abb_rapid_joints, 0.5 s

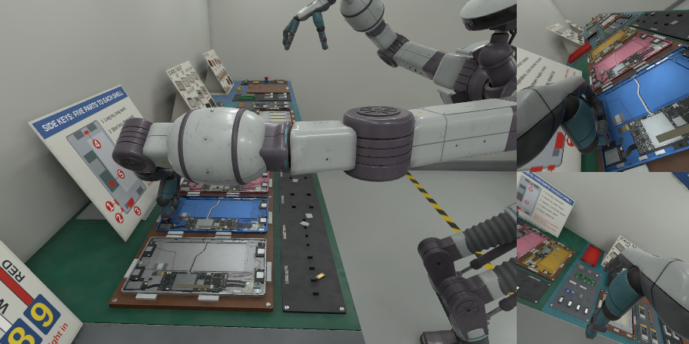R joints 141 75 -65 111 86 -95 35, 648 -418 360, 0 0 -100, 100 0 0, 119, tips 21 -14 152, 30 130 154, 6 130 155. L joints 124 26 -91 33 129 -77 -81, 990 250 6, 3 -3 -100, -14 99 -3, 5, tips 24 -38 134, 27 -73 136, 9 -55 81. Torso joints 273. Base. Camera 693 970 444, 9 -91 -41, -100 -10 -1
T_ROB_R: MoveAbsJ [140.9,74.5,-65.1,111.2,85.6,-95.0,35.2], vmax, fine, tool0;
T_ROB_R: g_MoveTo 119.0;
T_ROB_R: Set_thumb [21.3,-13.6,151.9];
T_ROB_R: Set_index [29.9,129.6,153.6];
T_ROB_R: Set_middle [5.7,130.3,154.5];
T_ROB_L: MoveAbsJ [124.0,26.0,-91.5,32.9,128.8,-76.8,-81.0], vmax, fine, tool0;
T_ROB_L: g_MoveTo 5.1;
T_ROB_L: Set_thumb [24.1,-38.2,133.7];
T_ROB_L: Set_index [27.0,-72.6,136.2];
T_ROB_L: Set_middle [8.8,-54.8,81.4];
Set_torso [273.1];
Set_base [0.0,0.0,0.0];

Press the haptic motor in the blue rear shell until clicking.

T_ROB_L: g_MoveTo 10.3;
T_ROB_L: Set_thumb [24.0,-36.7,133.6];
T_ROB_L: Set_index [26.3,-79.7,135.1];
T_ROB_L: Set_middle [8.8,-54.0,91.9];
Set_base [0.1,0.0,0.0];
